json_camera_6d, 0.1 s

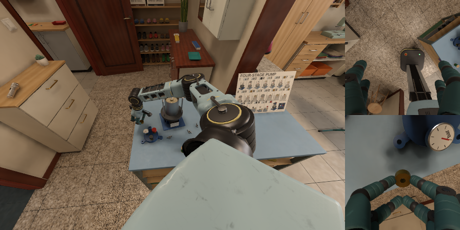R -223 32 781, -17 58 80, -37 71 -60, 19, tips 18 -17 131, 19 19 131, -19 6 127, -19 -6 127. L -424 100 92, 0 64 76, 55 -64 54, 112, tips 19 66 131, 19 -66 131, -19 -66 131, -19 66 131. Base. Head -57 50. Camera 696, 0 -64 -77
{"right": {"position": [-0.223, 0.032, 0.781], "rotation": [0.915, 0.391, -0.096, -0.367, 0.712, -0.598], "gripper": 0.019, "thumb": [0.018, -0.017, 0.131], "index": [0.019, 0.019, 0.131], "middle": [-0.019, 0.006, 0.127], "ring": [-0.019, -0.006, 0.127]}, "left": {"position": [-0.424, 0.100, 0.092], "rotation": [-0.835, -0.421, 0.354, 0.550, -0.638, 0.538], "gripper": 0.112, "thumb": [0.019, 0.066, 0.131], "index": [0.019, -0.066, 0.131], "middle": [-0.019, -0.066, 0.131], "ring": [-0.019, 0.066, 0.131]}, "base": [0.000, 0.000, 0.000], "head": [-0.988, 0.870]}

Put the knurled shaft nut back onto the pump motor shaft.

{"right": {"position": [-0.209, -0.017, 0.723], "rotation": [0.975, 0.216, 0.045, -0.138, 0.759, -0.636], "gripper": 0.004, "thumb": [0.018, -0.006, 0.127], "index": [0.019, 0.001, 0.124], "middle": [-0.019, 0.001, 0.125], "ring": [-0.019, -0.002, 0.125]}, "left": {"position": [-0.423, 0.100, 0.092], "rotation": [-0.835, -0.421, 0.354, 0.550, -0.638, 0.539], "gripper": 0.112, "thumb": [0.019, 0.066, 0.131], "index": [0.019, -0.066, 0.131], "middle": [-0.019, -0.066, 0.131], "ring": [-0.019, 0.066, 0.131]}, "base": [0.000, 0.000, 0.000], "head": [-0.988, 0.870]}
